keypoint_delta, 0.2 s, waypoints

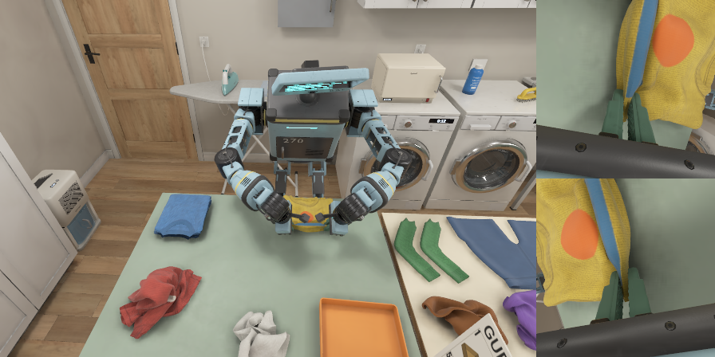R 73 849 777, 29 88 39, -6 42 -91, 9. L 210 849 774, -23 88 42, 6 -42 91, 8. Base. Camera 869, -1 62 78, 100 1 0

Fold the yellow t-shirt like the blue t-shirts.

R500504501498504492499497508 L500503500500501497500498505 B500500500
